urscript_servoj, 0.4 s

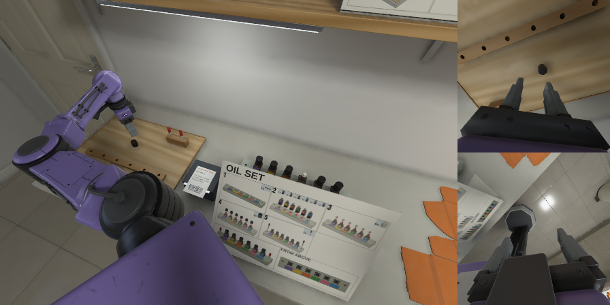R joints 162 76 57 130 1 -140 109, 310 -279 1242, 0 0 -100, 0 -100 0, 94. L joints 105 123 77 70 -63 -106 -15, 132 783 974, 1 -1 -100, -4 100 -1, 42. Torso joints 826. Base. Head 53 50. Camera 96 62 1538, 39 51 -77, 80 -60 0
servoj([2.8313, 1.3309, 0.9984, 2.2712, 0.0090, -2.4360, 1.9029]) # right
rq_move(0) # right
servoj([1.8360, 2.1401, 1.3498, 1.2270, -1.1053, -1.8563, -0.2661]) # left
rq_move(140) # left
set_torso([0.826])
set_base([0.000, 0.000, 0.0000])
set_head([0.9260, 0.8717])

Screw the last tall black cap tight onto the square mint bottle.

servoj([2.8331, 1.3301, 0.9976, 2.2703, 0.0120, -2.4390, 1.9048]) # right
servoj([1.9432, 2.0953, 1.1805, 1.0577, -1.1814, -1.7063, -0.4390]) # left
rq_move(139) # left
set_base([0.000, 0.000, 0.0001])
set_head([0.9247, 0.8716])
